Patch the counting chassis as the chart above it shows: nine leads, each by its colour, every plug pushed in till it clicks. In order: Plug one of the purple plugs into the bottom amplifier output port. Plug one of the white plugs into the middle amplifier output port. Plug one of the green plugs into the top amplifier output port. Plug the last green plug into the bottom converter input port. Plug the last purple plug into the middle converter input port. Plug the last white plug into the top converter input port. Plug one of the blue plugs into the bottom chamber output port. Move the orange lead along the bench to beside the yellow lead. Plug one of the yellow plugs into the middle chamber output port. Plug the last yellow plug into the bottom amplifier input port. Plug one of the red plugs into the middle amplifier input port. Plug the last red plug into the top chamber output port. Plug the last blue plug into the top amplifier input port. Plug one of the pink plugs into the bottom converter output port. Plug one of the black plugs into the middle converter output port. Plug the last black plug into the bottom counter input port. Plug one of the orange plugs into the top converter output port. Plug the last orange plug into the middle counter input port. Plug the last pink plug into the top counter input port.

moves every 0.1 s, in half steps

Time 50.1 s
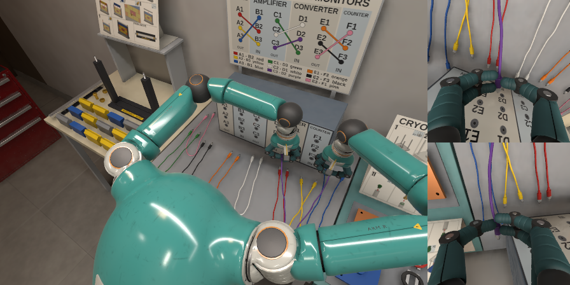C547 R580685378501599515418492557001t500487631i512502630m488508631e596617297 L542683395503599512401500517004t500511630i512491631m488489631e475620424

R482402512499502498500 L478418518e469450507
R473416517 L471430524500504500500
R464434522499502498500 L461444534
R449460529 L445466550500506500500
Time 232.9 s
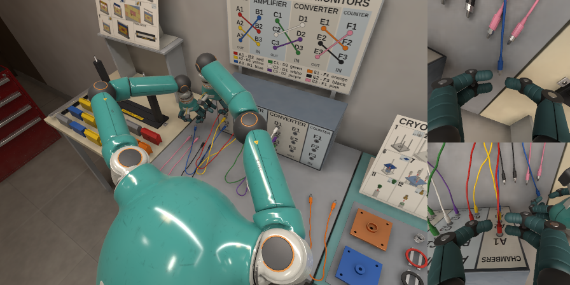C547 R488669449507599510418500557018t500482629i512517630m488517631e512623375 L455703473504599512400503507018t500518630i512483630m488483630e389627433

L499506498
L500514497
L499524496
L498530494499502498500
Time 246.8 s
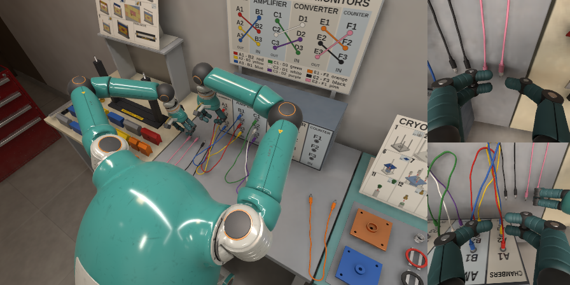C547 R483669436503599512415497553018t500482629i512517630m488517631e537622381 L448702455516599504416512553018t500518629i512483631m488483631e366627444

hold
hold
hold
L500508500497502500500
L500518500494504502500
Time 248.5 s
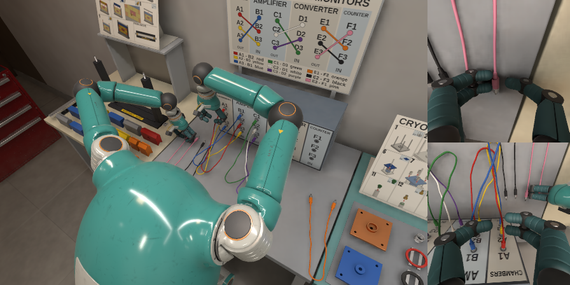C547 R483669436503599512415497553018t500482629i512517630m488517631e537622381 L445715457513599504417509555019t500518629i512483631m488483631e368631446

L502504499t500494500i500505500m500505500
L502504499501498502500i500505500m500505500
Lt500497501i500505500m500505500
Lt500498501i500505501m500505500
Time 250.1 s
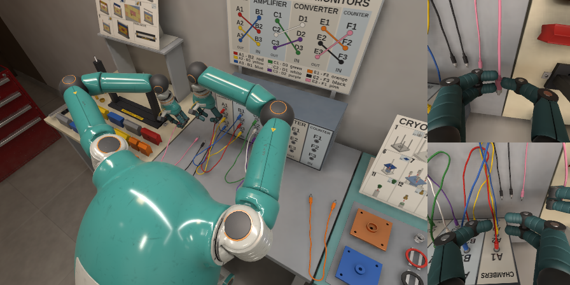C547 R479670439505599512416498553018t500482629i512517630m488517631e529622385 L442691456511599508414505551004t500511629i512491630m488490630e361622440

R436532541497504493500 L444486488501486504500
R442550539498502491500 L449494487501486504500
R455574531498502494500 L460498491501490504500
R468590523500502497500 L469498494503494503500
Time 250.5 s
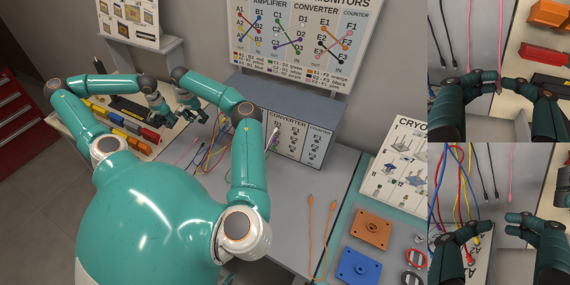C547 R465681448511599508417505556018t500482629i512517630m488517631e509628390 L429687453507599510409502542004t500511629i512491630m488490631e353620433

R474592518500502497500e458544505 L476498496503494503500
R477584516 L481500495500494503500
R482564512 L483500495
R488544507500500500500 L489500496500498500500
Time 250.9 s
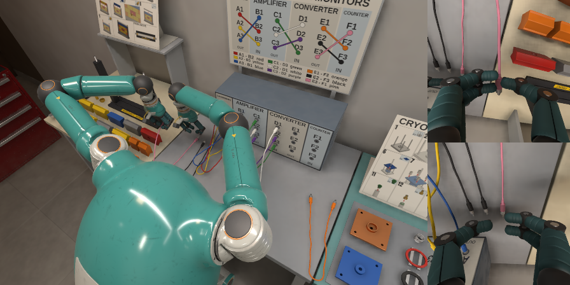C547 R460699452513599507418507556018t500482629i512517630m488517631e501637391 L424687452504599511408500538004t500511629i512491630m488490631e350619429

R494520505
R498506501
hold
hold
R499508498499502498500 L495500504
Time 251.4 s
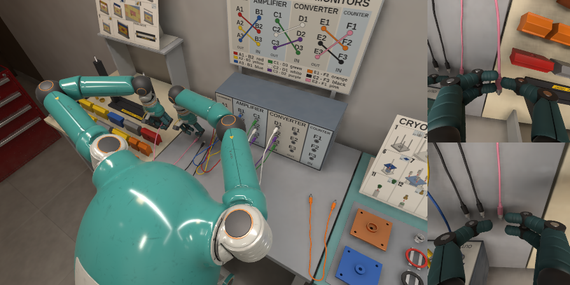C547 R459701452513599507418507556018t500482629i512517630m488517631e499639391 L424687452505599511407500538004t500511629i512491630m488490631e349618429

R499520498497502497500 L492500506
R499532498499504496500 L489500506
R499538498499504496500 L489500506
R497538500497502497500 L492500506
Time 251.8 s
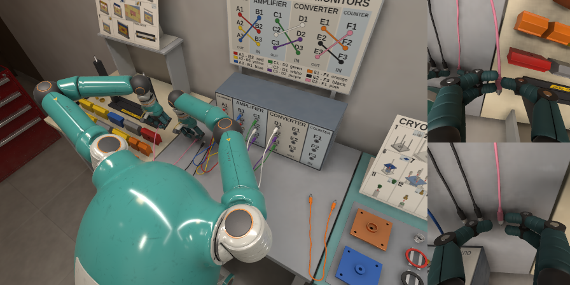C547 R459707452516599505419510558018t500482629i512517630m488517631e496643390 L422687453505599511407500538004t500511629i512491630m488490631e348618427

R498532501 L495500504
R495522504
R492512506
R488506507501500502500
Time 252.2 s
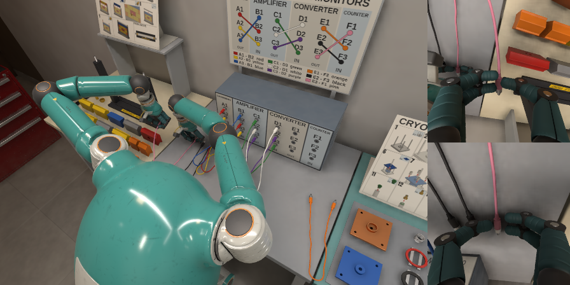C547 R458712453516599504420511558018t500482629i512517630m488517631e491646390 L421687453505599511407500538004t500511629i512491630m488490631e348618427

R489504509503498503500
R494504505505496506500
R498504501508496509500i500496500m500496500
R502504499508496509500i500495500m500495500
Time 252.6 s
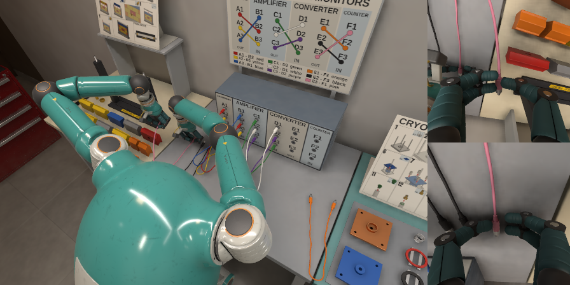C547 R456713454513599507418506557018t500482629i512517630m488517631e494647390 L421687453505599511407500538004t500511629i512491630m488490631e348618427

R502504499505496509500m500495500
R502504499i500495500m500495500
Ri500496500m500495500
Ri500496501m500495500
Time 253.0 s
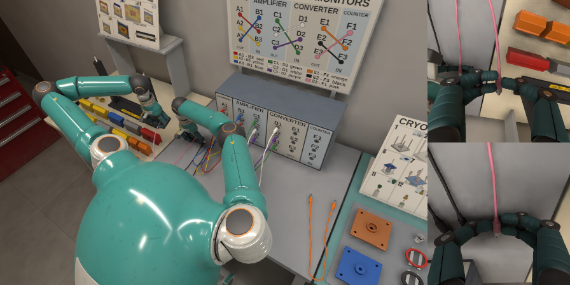C547 R457714454508599511417501555012t500482629i512510630m488510631e499647390 L421687453505599511407500538004t500511629i512491630m488490631e348618427

Ri500496501m500495500
Ri500496501m500495500
Ri500496501
R500496500t500505499i500499500m500498499
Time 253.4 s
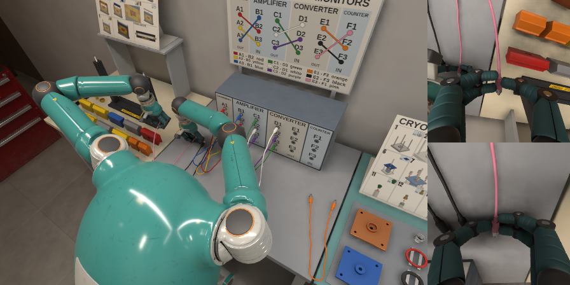C547 R457714454508599510417500555008t500481630i512506630m488506631e499647390 L421687453505599511407500538004t500511629i512491630m488490631e348618427

R500488500t500510495i500497497m500495496
R500472500t500515492i500493494m500492493e506476501
R500462500t500516491i500489493m500488492
R500466500m500488493
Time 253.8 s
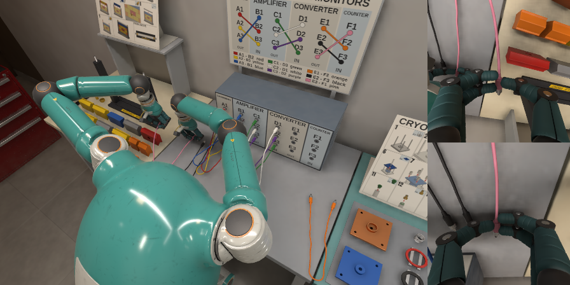C547 R457709454508599511417501556004t500485629i512506629m488506631e500643391 L421687453505599511407500538004t500511629i512491630m488490631e348618427

R499476498t500513493i500491495m500489494
R500486500t500510495i500493497m500490495
hold
Ri500492496
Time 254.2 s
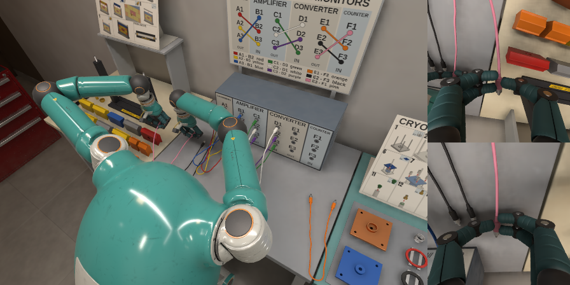C547 R457705454508599510417501555004t500485629i512506630m488506631e500641391 L421687453505599511407500538004t500511629i512491630m488490631e348618427

Rt500511494
R502498499 L500498500
R504486499 L502490499
R506466498 L506478498
R511438494 L512460496
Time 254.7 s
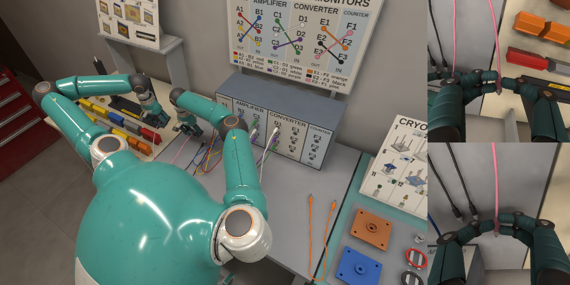C547 R457702453508599511417501556004t500486629i512506630m488506631e501639391 L422685453505599511407500538004t500511629i512491630m488490631e348618427

R517416492 L516446495
R518402491500502500500 L518436493501502502500
R518398491e519440492 L518434493
R520396489500502500500e517434492 L518432493
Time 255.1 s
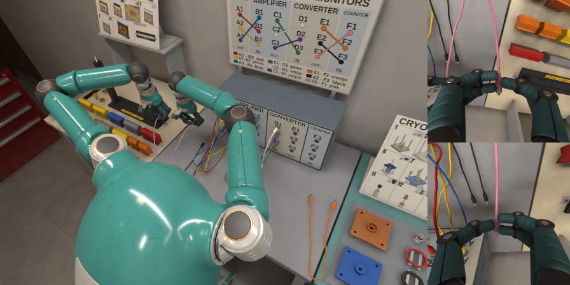C547 R461682451508599511417500556004t500486629i512506630m488506631e507628390 L425672452504599512408499539004t500511629i512491630m488490631e350617429

R520394489500502500500 L518432493t500487492i500510494m500512493e522492518
R520394489 L521434494500502500500t500486491i500511494m500513493e525486518
R522398490500502500500 L525436493
R536420481497504500500 L536448487501502502500
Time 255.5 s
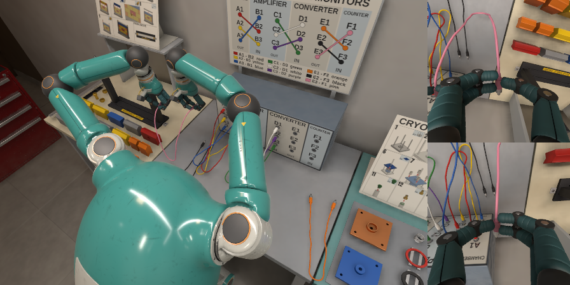C547 R465659449508599511418500557004t500486629i512506630m488506631e509615387 L430657450505599512408500539003t500511629i512491630m488490631e356615433

R550438473497506500500t500512493i500491495m500489494 L550460483501502502500
R570466462500508500500 L568478476501504502500
R585484452500510500500 L584490471503506503500
R591496447500510500500 L595498468504506502500
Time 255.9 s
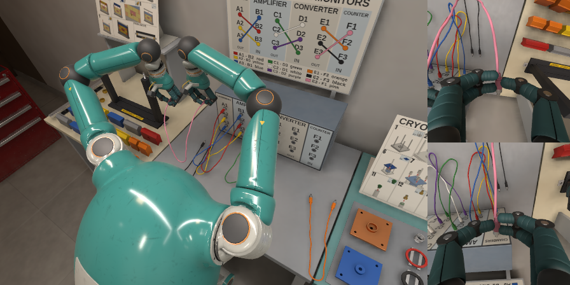C547 R479650441508599511422500562004t500486630i512506630m488506632e525611383 L444651445503599513409497542003t500511629i512491630m488490631e371613443

R593500446498510501500t500514492i500489494m500487492e598496460 L596500466503506500500
R594502448497510500500t500515491i500488493e594484445 L595500465503506500500
R594500448497510500500m500486492e585484442 L593500466503506500500
R593500446498510501500t500514492i500490494m500487493e582494439 L595500468503506500500
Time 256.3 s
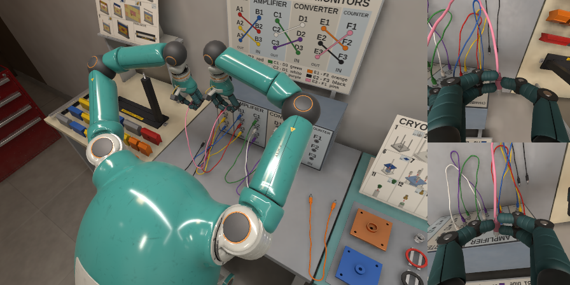C547 R500650429509599510426500568003t500486630i512506630m488506632e546609372 L465651438503599515411496546003t500511629i512491630m488490631e394610450

R594500448500510500500t500511494i500492496m500489494 L596502466501506502500
R594502448499510498500 L596502466503506500500
R594500448497510500500t500512493i500491495 L595500468503506500500e601486486
R593500446498510501500 L593500466503508500500e598486478
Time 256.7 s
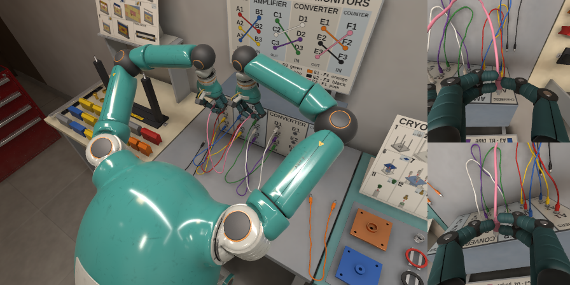C547 R520650417509599509432500573003t500486630i512506631m488506632e562610357 L486651431502599517413494550003t500511629i512491630m488490631e418608449

R593500446500510500500 L595500465503508500500e597492474
R594500448500510500500 L596500466503506500500e596494466
R595500449499510498500 L596500466503506500500
R594500448499510498500 L595502468503506500500
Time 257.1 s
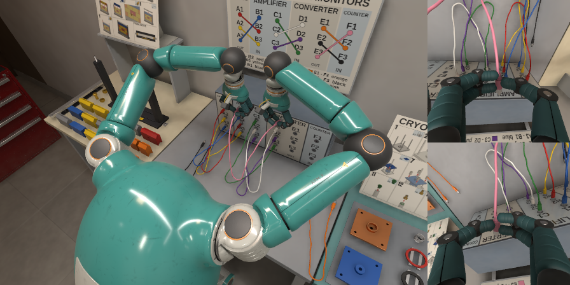C547 R541650405510599508437499578003t500486630i512506631m488506632e573613340 L507651424502598518416491554003t500511629i512491630m488490631e439606442

R594498448500510500500e531506417 L596500466504506499500
R594500448500510500500e523502417 L595500465504506499500
R594500448498510501500 L593500466503506500500
R592502449498508501500 L593502469503506500500
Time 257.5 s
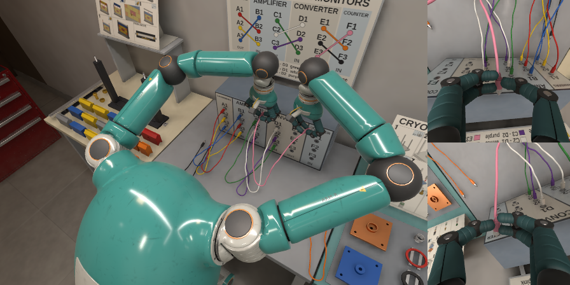C547 R562650393510599507444499583003t500486630i512506631m488506632e579614322 L528651417502598520419489557003t500511629i512492630m488490631e458607428

R586508451499508498500 L589508470504506499500
R573528460500508497500 L574524474504506499500
R555552469500506500500 L556542481502504499500
R535576480500504500500 L538564490e525530477
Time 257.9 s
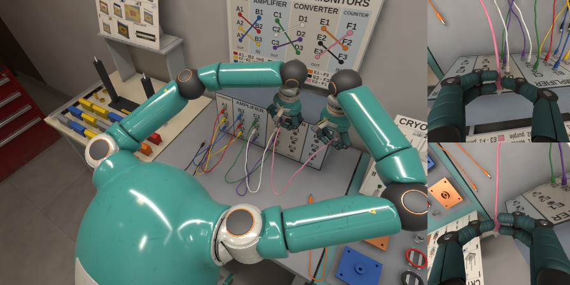C547 R578656384510599507448499585003t500486630i512506631m488506632e581618309 L545656411502597522421488560003t500511629i512492630m488490631e472612414

R521594488 L523580494502502499500
R514598492500502500500 L515590496
R512594493500502500500m500488493 L512596496
R511590494500502500500t500513492i500490494 L512602496
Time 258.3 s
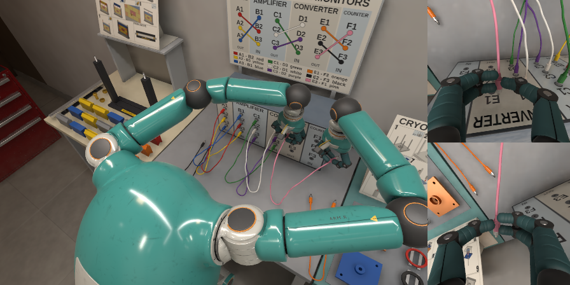C547 R582677382510599506449500586003t500486630i512506631m488506632e582624305 L549676410502597523421487561003t500511629i512492630m488490631e475621414

R509584492 L512604496500502500500
R508578494t500514492m500487492 L510602497e511548494
R509572495t500513493i500491495m500488493 L510594497e508544491
R507554497500502500500 L507568497
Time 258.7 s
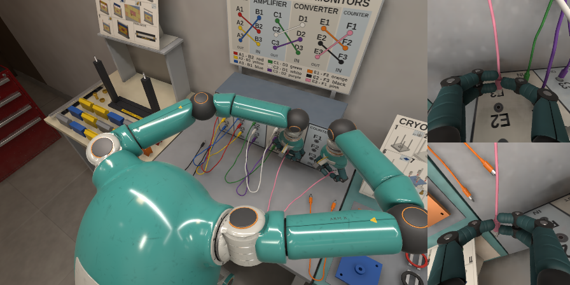C547 R583692381510599506450500586003t500486630i512505631m488506632e583629304 L551695409502597523422487561003t500511629i512492630m488490631e478633412

R503536497t500512493m500489493 L504546499
R500516500 L503520500
Rm500488493 L500506500
hold
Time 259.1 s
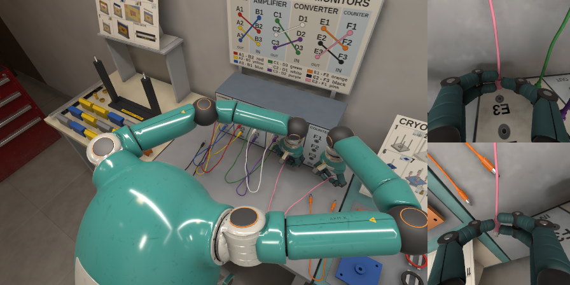C547 R584699381510599506451500587003t500486631i512506631m488506632e583630304 L552704409502597523422487561003t500511629i512492630m488490631e478637412

hold
L503500503498500501500
L505498506494498502500
L509496511491496505500
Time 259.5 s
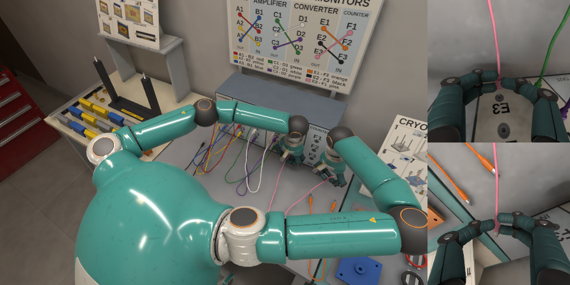C547 R584699381510599506451500587003t500486631i512506631m488506632e583630304 L552703410501598521422488561003t500511629i512492630m488490631e479637411

L510496515492496506500
L510498515494498505500
L510500512
L508498514
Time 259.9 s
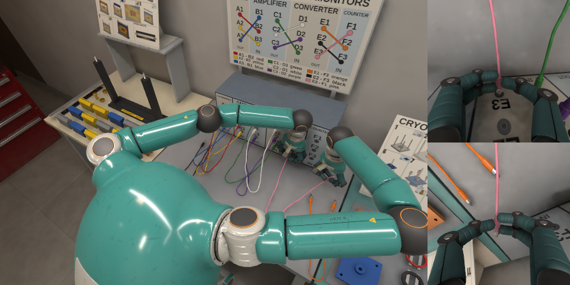C547 R584699381511599506451500587003t500486631i512506631m488506632e583630304 L554703412497599516421488560003t500512630i512491631m488491631e481639406

L510498515
L512498518
L512498521
L513498523
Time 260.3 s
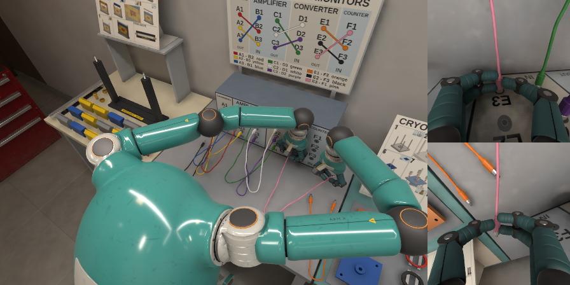C547 R584699380511599506451500587003t500486631i512506631m488506632e583630304 L555703414497599516421488560003t500512630i512492630m488491631e483640402

L509500518
R503502500
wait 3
Lt500487491i500510494m500510493
L507500515t500494495i500503497m500504496
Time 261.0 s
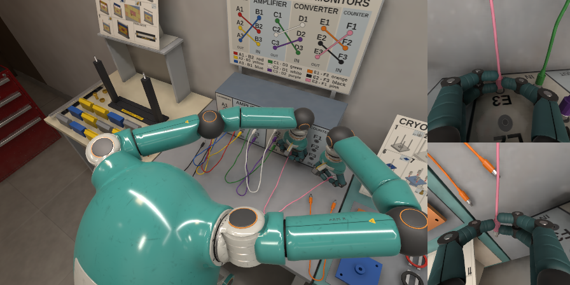C547 R584699380511599506451500587003t500486631i512506631m488506632e583630304 L555703414497599516421488560003t500512630i512492630m488491631e483640400

L504500512t500502499i500495500m500496499
L502498509t500505500i500492500m500493500
L498498504500500500500i500492500m500492500
L496496495t500504501m500493501
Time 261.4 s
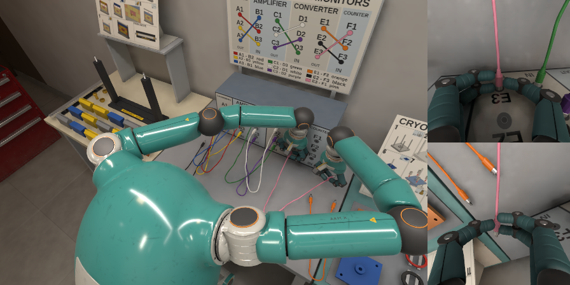C547 R584699381510599506451500587003t500486631i512506631m488506632e583630304 L556703415498599517421488560013t500516629i512485630m488486630e482640403

R498502501 L492484491m500494500
R498506501503500500500 L490472488499498498500m500498500
R498516504503502500500 L483460485496498495500
R498526507501504502500 L477452480495496494500m500501500
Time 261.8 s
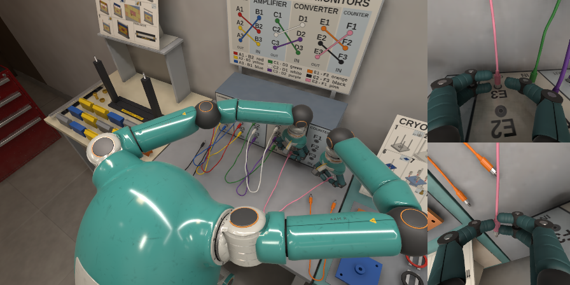C547 R584700381510599507451499587003t500486631i512506631m488506632e583631304 L554699413499599516420489560019t500518630i512483630m488482630e480636409

R495538509503504503500 L474446480495494491500e469458553
R493544511504504502500 L472444481494494489500i500501500m500501500e466454550
R495540509504504502500 L475448484494494492500
R498534510 L479448486495496494500
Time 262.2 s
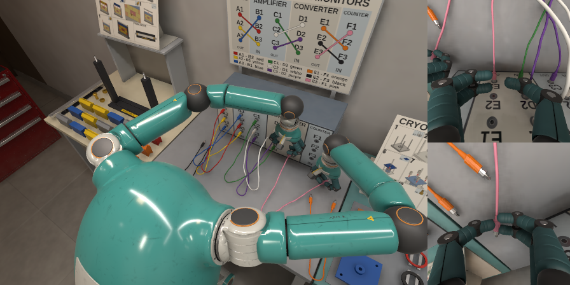C547 R583708383509599509453497588003t500486631i512506631m488506632e584635306 L549687408506599513418497557018t500518630i512483630m488483630e473627420

R501524507 L484448490
R505516503 L489450493
R511510501502502499500 L493454495
R512508498m500489493 L493458495
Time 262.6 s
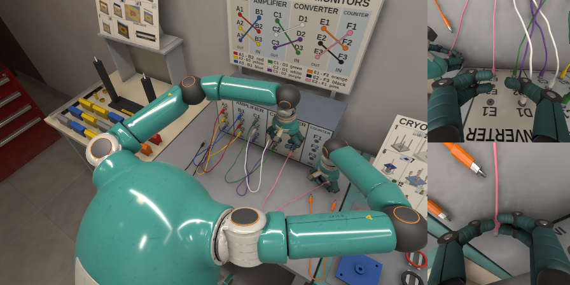C547 R584713384509599509454496589003t500486631i512506631m488506632e584637307 L545675406508599511417500556017t500518630i512483630m488483630e470621421

R509504498500500500500t500508495i500496497m500494495e500494503 L495468497
R507504497t500501498i500505499m500503497 L497482500
Rt500497500i500511500m500510498 L498494501
R504504499t500496500i500511500m500510499
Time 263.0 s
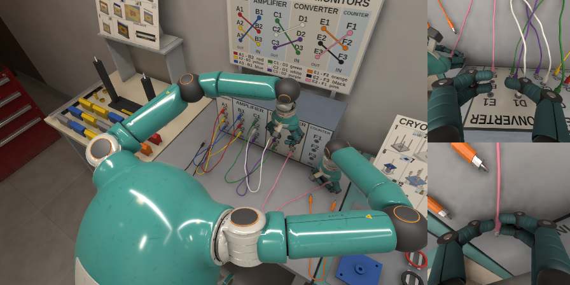C547 R585714384509599509455496589007t500485630i512510630m488510631e584636307 L544670406507599511417500556017t500518630i512483630m488483630e470619421

Rt500495501i500510501m500510500
R500498500t500496500i500504500m500504500 L500500500
R500492500i500501500
R500482500i500499500m500499500
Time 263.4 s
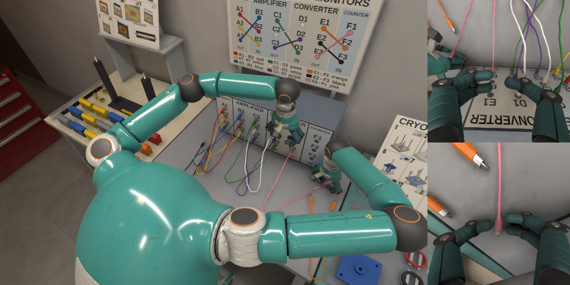C547 R586713384509599509454496589020t500481630i512518631m488518630e584636307 L544670406507599511417500556017t500518630i512483630m488483630e470619421

R500468500t500501500
R500460500
R500464500
R500474500
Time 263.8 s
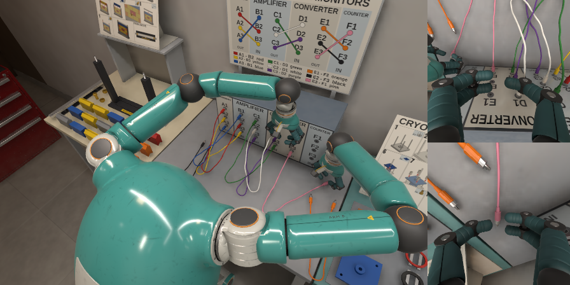C547 R586706384509599510454496589018t500482630i512517631m488517630e584633306 L544670406507599511417500556017t500518630i512483630m488483630e470619421

R500488500
R500496500
hold
hold
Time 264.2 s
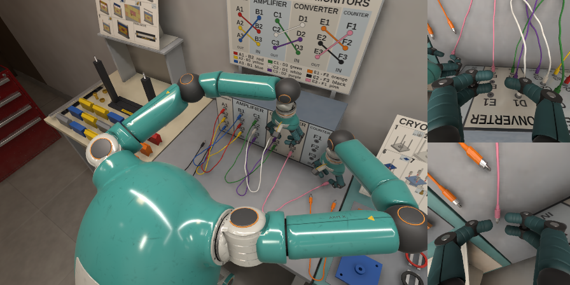C547 R585704384509599509455496589018t500482630i512517631m488517630e584632305 L544670406507599511417500556017t500518630i512483630m488483630e470619421

R488490504500498500500 L489500506499498498500
R474478513501494502500 L476500512
R455460523501490502500 L458500521499498498500e464494542
R438444529501486502500e497490512 L444502529499496498500e449492554
